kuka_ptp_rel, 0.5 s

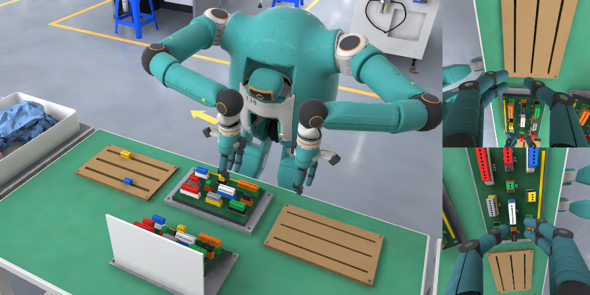R joints 98 31 -76 87 93 -87 -103, 449 18 123, -6 1 -100, -100 0 6, 25, tips 0 -22 146, 12 20 146, -12 21 147. L joints 75 66 -55 109 -90 97 57, 432 229 142, -7 1 -100, 100 -4 -7, 25, tips 0 22 145, 12 -21 146, -12 -21 147. Torso joints 468. Base. Camera 1302 400 880, -73 -35 -58, -44 90 2

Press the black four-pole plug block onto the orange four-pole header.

R: PTP_REL {A1 -4.70, A2 19.80, A3 1.33, A4 15.38, A5 1.00, A6 0.37, A7 -4.90}
L: GRIP(25.1)
